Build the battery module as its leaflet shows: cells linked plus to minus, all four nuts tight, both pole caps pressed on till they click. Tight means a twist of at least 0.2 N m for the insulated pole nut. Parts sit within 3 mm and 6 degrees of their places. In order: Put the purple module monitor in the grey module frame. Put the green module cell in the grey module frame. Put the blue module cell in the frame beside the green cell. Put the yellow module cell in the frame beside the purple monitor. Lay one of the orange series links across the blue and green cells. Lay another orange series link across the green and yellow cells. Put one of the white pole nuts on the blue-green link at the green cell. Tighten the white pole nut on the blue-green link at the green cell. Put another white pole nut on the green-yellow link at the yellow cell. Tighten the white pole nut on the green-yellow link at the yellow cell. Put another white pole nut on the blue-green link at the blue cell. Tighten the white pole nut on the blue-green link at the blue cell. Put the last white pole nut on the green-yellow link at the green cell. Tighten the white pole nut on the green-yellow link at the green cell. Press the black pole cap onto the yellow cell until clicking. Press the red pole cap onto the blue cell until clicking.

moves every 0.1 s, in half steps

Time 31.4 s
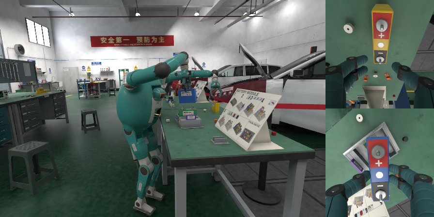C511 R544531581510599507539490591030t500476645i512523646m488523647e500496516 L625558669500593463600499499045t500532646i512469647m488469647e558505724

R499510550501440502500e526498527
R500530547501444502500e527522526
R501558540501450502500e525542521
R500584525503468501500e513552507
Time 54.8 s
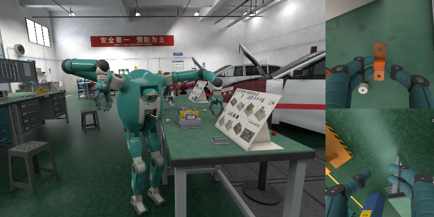C511 R418545484502595469542527586032t500475646i512524647m488524647e352486539 L603579585500600500404500530017t500517645i512483646m488483646e589504656

L466472504495492494500t500492497
L436446507486484487500
L421436508486480487500
L416440508488480490500
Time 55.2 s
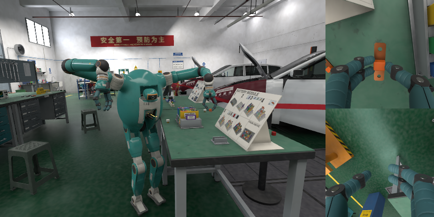C511 R418545484503595469542527586032t500475646i512524647m488524647e352486539 L589568586509599492402510518017t500517645i512483646m488483646e588498663

L416444508493480495500t500490496i500508497m500509497
L416448508497480499500
L413454507503478505500
L411462506507478510500
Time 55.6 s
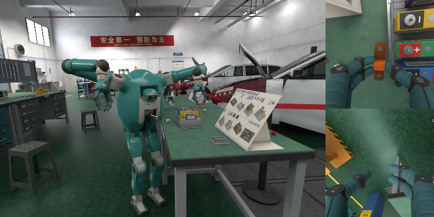C511 R418545484502595469542527586032t500475646i512524647m488524647e352486539 L570557587510599491401510502017t500517645i512483646m488483646e587494663

L412478505512478514500e501486459
L423494504515480515500
L454500502510488511500
hold
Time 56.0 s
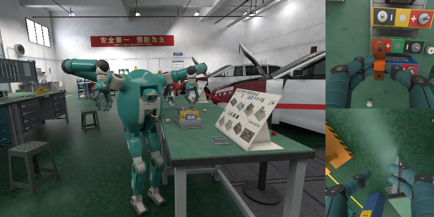C511 R418545483502595469542527586032t500475646i512524647m488524647e352486539 L556556588502600499400502490017t500517645i512483646m488483646e587492655

hold
L500500500
hold
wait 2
L499500498
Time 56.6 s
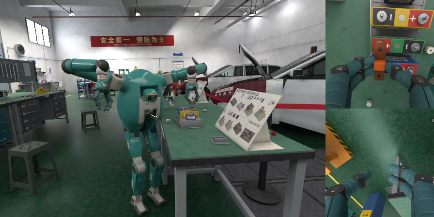C511 R418545484502595469542527586032t500475646i512524647m488524647e352486539 L556556588502600499400502491017t500517645i512483646m488483646e587492655

hold
L500500500
hold
hold
L501510502
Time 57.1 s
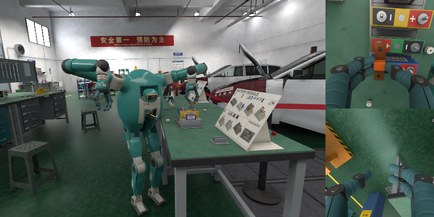C511 R418545484502595469542527586032t500475646i512524647m488524647e352486539 L556556587502600499400502491017t500517645i512483646m488483646e587492655

L504520503
L504522503500498500500
L501516502
L498514501
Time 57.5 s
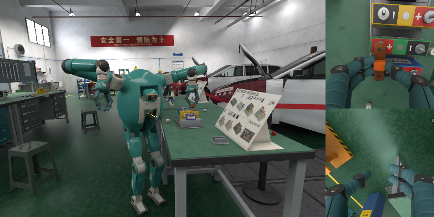C511 R418545484502595469542527586032t500475646i512524647m488524647e352486539 L556560588502600499401502490017t500517645i512483646m488483646e588494655

L500514500
L500514500
L500512500
hold
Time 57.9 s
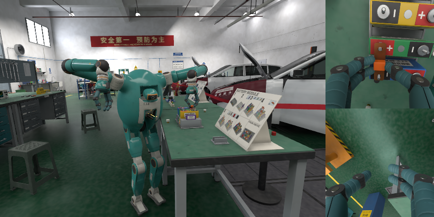C511 R418545484502595469542527586032t500475646i512524647m488524647e352486539 L556563588502600499401502490017t500517645i512483646m488483646e588495655

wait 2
Lt500495499i500504499m500505499
L500500500t500500501i500501500m500501500
Lt500502500i500498500m500498500
L503494501t500503500i500497500m500497500
L517466502496498497500t500502499
L538442503494496492500t500499500i500501500m500501500
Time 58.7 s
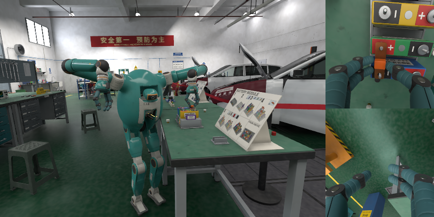C511 R418545483502595469542527586032t500475646i512524647m488524647e352486539 L558560588503600498401502489023t500520645i512480646m488481646e587494656

L566464506488492486500t500502500i500498500m500497500
L591500506484488482500t500503500m500497500
L605518506484486482500t500504500i500496500m500496500
L607520505484486483500t500503500
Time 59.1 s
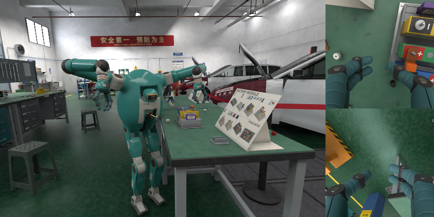C511 R418545484502595469542527586032t500475646i512524647m488524647e352486539 L577557589515598489403513480027t500522645i512479646m488478646e586493668

L607522505486486487500
L607526505489486492500i500499501m500499500
L605530506493488499500t500501500e498504513
L605534506498488505500e502506499
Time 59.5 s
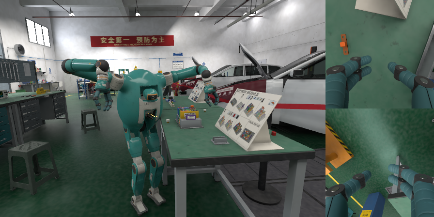C511 R418545484502595469542527586032t500475646i512524647m488524647e351486539 L600562591522596484406516470030t500524645i512477647m488477647e585494674

L603534503503488510500
L600540502507488514500
L600540502509488518500
L596542502512488519500
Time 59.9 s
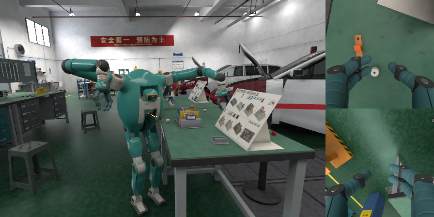C511 R418545484502595469542527586032t500475646i512524647m488524647e352486539 L623571592512599490408508462031t500525645i512477647m488477647e588499666

L584542501512490519500
L571546501512490514500
L559544501510492511500
L532526501
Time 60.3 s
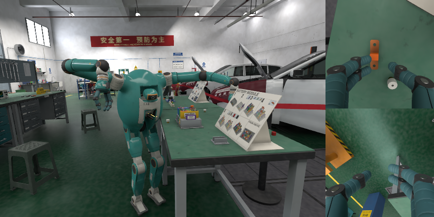C511 R418545484502595469542527586032t500475646i512524647m488524647e352486539 L639580593500600499410500456031t500525645i512477647m488477647e589509648

hold
hold
hold
L502500499
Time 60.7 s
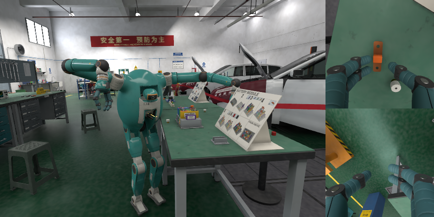C511 R418545484502595469542528586032t500475646i512524647m488524647e352486539 L640581593500600500411500455031t500525645i512477647m488477647e589510647

hold
L502512504
L504532507i500501500m500501500
L504544507501498502500t500496500i500506500m500505500
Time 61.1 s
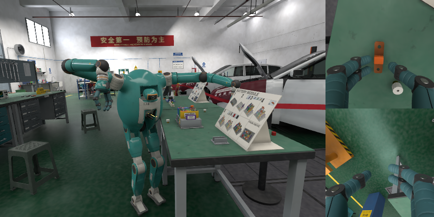C511 R418545484502595469542527586032t500475646i512524647m488524647e352486539 L640585594500600500411500455031t500525645i512477647m488477647e589512647

L502542504
L501528502500500500500t500496500i500506500m500505500
L500512500t500496500m500504500
Lt500499500m500501500
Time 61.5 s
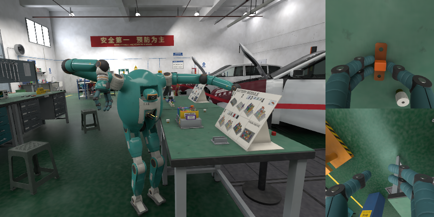C511 R418545484502595469542527586032t500475646i512524647m488524647e352486539 L641591595500600500411500455021t500520645i512483647m488482647e589515646

Lt500494498i500505498m500504498
L500486500t500489496i500509496m500508497
L500464500t500487495i500511496m500510497
L500450500
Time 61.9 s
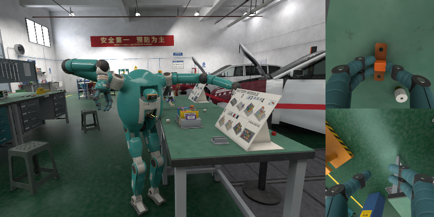C511 R418545484502595469542527586032t500475646i512524647m488524647e352486539 L641587595500600500411500455017t500518645i512484646m488484646e589513646

L500448500m500509497
L500462500
L500484500
hold
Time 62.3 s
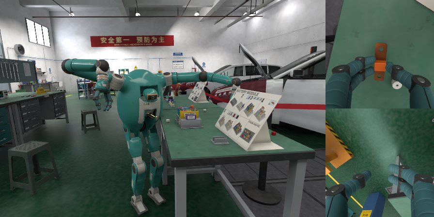C511 R418545484502595469542527586032t500475646i512524647m488524647e352486539 L640579595500600500411500455017t500518645i512485646m488484646e589510648

hold
L495498498499502498500
L469484493495504496500
L441468490491506491500
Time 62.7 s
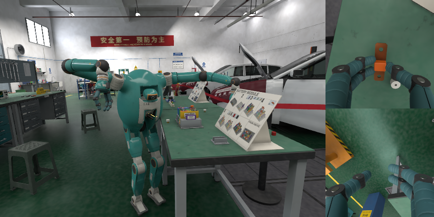C511 R418545483502595469542527586032t500475646i512524647m488524647e352486539 L638578594501600499410501456017t500518645i512485646m488484646e590508651

L421460487489508488500e494452571
L411456486488508486500
L405454482487510484500
L403454483487510484500
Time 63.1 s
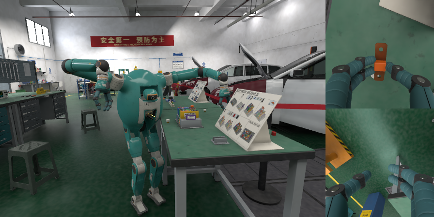C511 R418545484502595469542527586032t500475646i512524647m488524647e352486539 L620569590513599489408508462017t500518645i512485646m488484646e588498665

L403456483488510486500
L402456481492510489500
L402458481495510491500
L401462480496512493500
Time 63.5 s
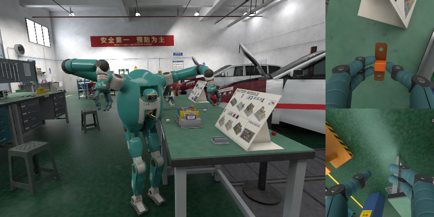C511 R418545484502595469542527586032t500475646i512524647m488524647e352486539 L598559585521596481406514468017t500518645i512485646m488484646e586494670

L401466480501512497500
L403468479504510500500e504486460
L400472478509510504500e504486444
L400476478513512507500e502486431
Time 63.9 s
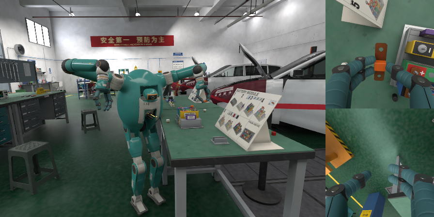C511 R418545484502595468542528586032t500475646i512524647m488524647e351486539 L576552580521596481404516476017t500518645i512485646m488484646e586491662

L399482476515512512500
L401480475516510514500
L402484477517510516500
L399488476516512517500
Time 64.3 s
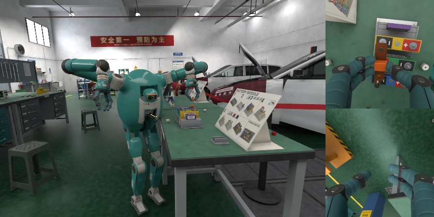C511 R418545484502595469542527586032t500475646i512524647m488524647e352486539 L554548575510599491401509486017t500518645i512485646m488484646e586490644

L407508478515510515500
L430544483511508512500
L456558489507506510500e494524458
L482534496
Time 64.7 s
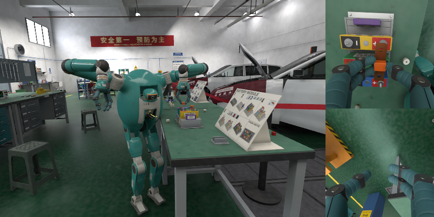C511 R418545483502595469542527586032t500475646i512524647m488524647e352486539 L537555571500600500400500492017t500518645i512485646m488484646e583493629

hold
hold
hold
hold
hold
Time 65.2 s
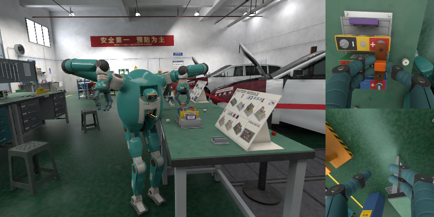C511 R418545484502595469542527586032t500475646i512524647m488524647e351486539 L537556571500600500400500493017t500518645i512485646m488484646e583494629

hold
hold
L502512499
L502522499
L499522498
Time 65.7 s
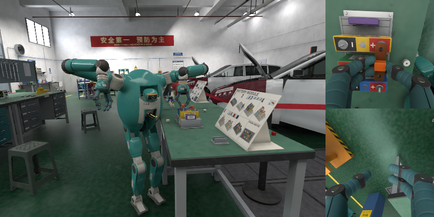C511 R418545484502595469542527586032t500475646i512524647m488524647e352486539 L537558571500600500400500493017t500518645i512485646m488484646e584495629

L499514498
L500512500
L500514500
L500514500
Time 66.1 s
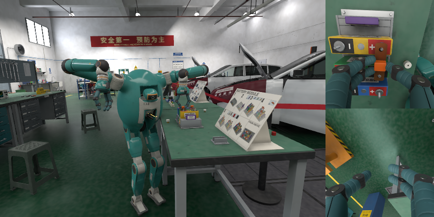C511 R418545484502595469542527586032t500475646i512524647m488524647e352486539 L537562571500600500400500493017t500518645i512485646m488484646e584497628

L500512500
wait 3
Lt500495498i500504499m500504499
Lt500500501i500501500m500501500
L500500500502498499500t500502500i500499500m500498500
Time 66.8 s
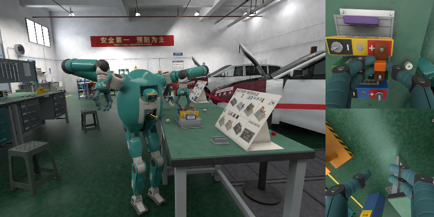C511 R418545484502595469542527586032t500475646i512524647m488524647e352486539 L537563571500600500400500493018t500519645i512484646m488484646e584497628

L500492500t500503500i500497500m500497500
L504456503500496500500
L512418505496488497500
L535422515492462493500i500497500m500498500
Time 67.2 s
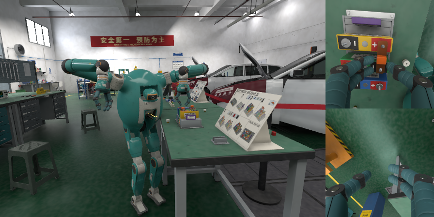C511 R418545483502595469542527586032t500475646i512524647m488524647e351486539 L538554571501600499401501488023t500522645i512482646m488481646e584493630

L561450527488436490500t500503500i500495500m500496500
L576482533483422489500m500495500e512480584
L578506533479416491500e509488586
L578516533477414494500i500498500
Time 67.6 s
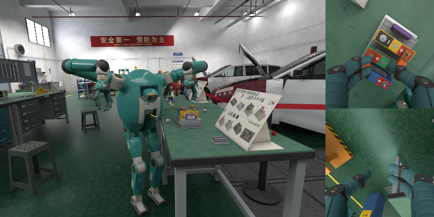C511 R418545484502595469542527586032t500475646i512524647m488524647e352486539 L554548578511599490423502437030t500524645i512477646m488477646e586488647

L580518532476414497500
L584522535477412503500
L587524536477410508500
L589528537479408511500
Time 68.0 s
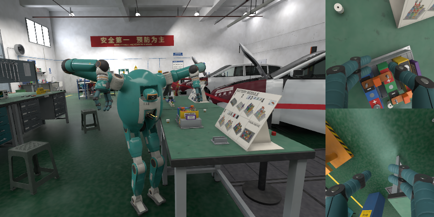C511 R418545484503595469542527586032t500475646i512524647m488524647e351486539 L573553585519597482479486403031t500524645i512476647m488476646e586490666

L591532536482406516500
L588536535486408521500
L587538533491410523500
L586540531496412522500
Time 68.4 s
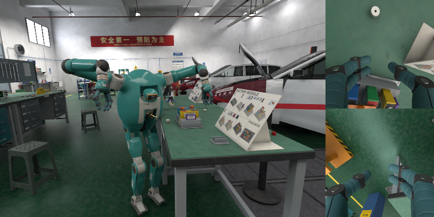C511 R418545484503595469542527586032t500475646i512524647m488524647e351486539 L593561594516597485549478416031t500524645i512476647m488476646e584492676

L583542529500414522500e504506495
L581542530505416522500
L580542528508418520500
L577554527509422518500
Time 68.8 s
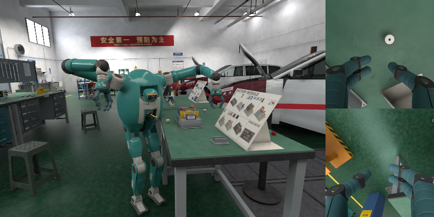C511 R418545484502595469542527586032t500475646i512524647m488524647e351486539 L611570601506600495593492463031t500524645i512476647m488476646e585495673

L569558525510430515500
L540536515506458508500
L512510505
hold
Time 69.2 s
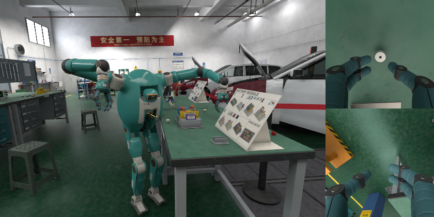C511 R418545484502595469542527586032t500475646i512524647m488524647e352486539 L620578605500600500600500496031t500524645i512476647m488476646e587499669

hold
hold
L502502499500500500500
L502514499
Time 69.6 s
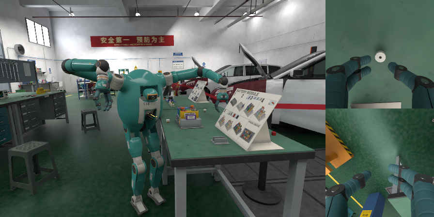C511 R418545484502595469542527586032t500475646i512524647m488524647e352486539 L620578605500600500600500496031t500524645i512476647m488476646e587499669

L505536502
L505546502t500496500i500505500m500504500
L503544501
L502528499
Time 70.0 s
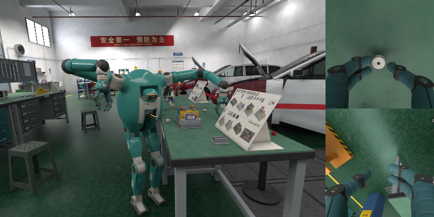C511 R418545484502595469542527586032t500475646i512524647m488524647e352486539 L621586605500600501600500496026t500522645i512479647m488478646e588503667

L500512500t500496500i500505500m500504500
Lm500504500
Lt500497500m500504500
L500488500t500494498i500505498m500504499
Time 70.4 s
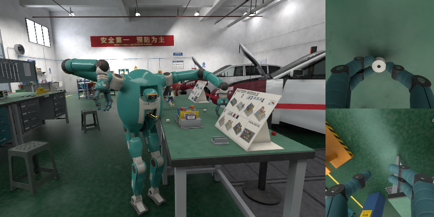C511 R418545484502595469542527586032t500475646i512524647m488524647e351486539 L621588605500600500600500496020t500519645i512482647m488482646e588503667

L500468500t500486495i500511496m500509497
L500452500t500484493i500513495m500511496
L501448502t500487495i500511496m500509497
L500460500i500512496m500510496
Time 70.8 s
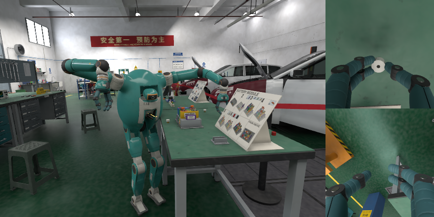C511 R418545484502595469542527586032t500475646i512524647m488524647e352486539 L621579605500600500600500496017t500517644i512483646m488483646e587500669

L500482500t500491497i500510497m500508497
Lt500492497i500509497
Lm500507498
Lm500506498
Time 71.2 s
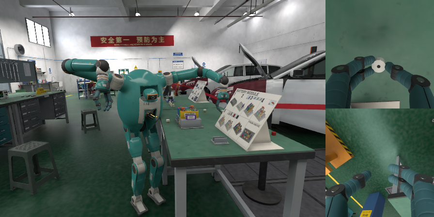C511 R418545484502595469542527586032t500475646i512524647m488524647e352486539 L621577605500600500600500496017t500518645i512483646m488483646e587499669

L481488494495494496500t500492497i500508497
L450466481489482488500
L426450475484474483500
L419448475483472484500
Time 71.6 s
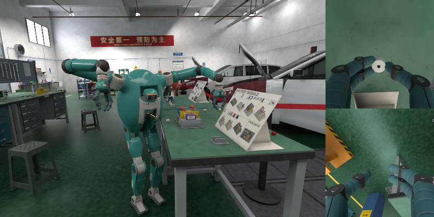C511 R418545484502595469542527586032t500475646i512524647m488524647e352486539 L612570602509599493599492507017t500518645i512483646m488483646e585496675

L421452474485470488500
L420456472486470491500e495480507
L420458472489470497500e499482494
L419460470492470502500e505486479
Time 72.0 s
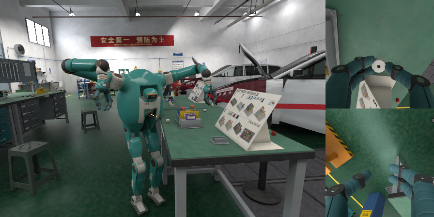C511 R418544483503595468543528586032t500475646i512524647m488524647e351486539 L594560595519597485594486531017t500518645i512483646m488483646e583491677

L416468469496468509500t500490497m500507498e509492461
L417466467499468512500t500489496i500510497m500508498
L417468467504468516500t500487495m500509497
L414472466507468521500t500488495
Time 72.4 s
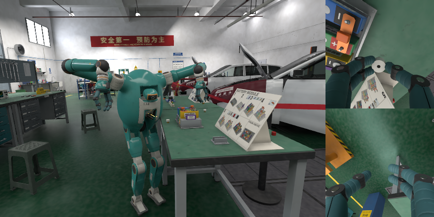C511 R418545484502595469542527586032t500475646i512524647m488524647e352486539 L575553588514598488585494553017t500518645i512483646m488483646e585489667

L417484467510468524500
L422496467515470524500t500489496m500508497
L441504474513478520500
L472504490506488511500t500492497i500508497m500506498
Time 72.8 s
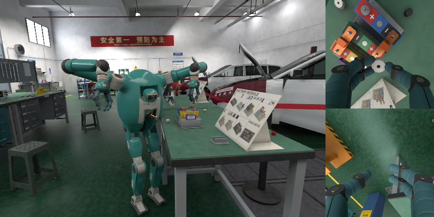C511 R418545483502595469542527586032t500475646i512524647m488524647e352486539 L558551581499600498572502569017t500517645i512483646m488483646e586490651

Lt500494498i500507498m500505499
L501500502
Lt500493498i500506498
L501510497500498500500m500505498
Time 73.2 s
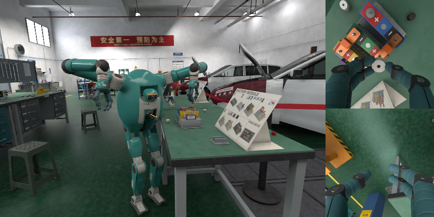C511 R418545484502595469542527586032t500475646i512524647m488524647e352486539 L558551581497600498571503571018t500518645i512483647m488483646e586490651

L501526497500492500500
L502532499500492500500
L502524499t500494498m500504499e500504496
L500516500e499498498
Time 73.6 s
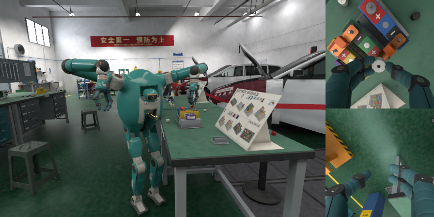C511 R418545484502595469542527586032t500475646i512524647m488524647e352486539 L558557580498600498567503574018t500518645i512483647m488483646e587492650

L500514500
L500512500
hold
Lt500493497m500505498
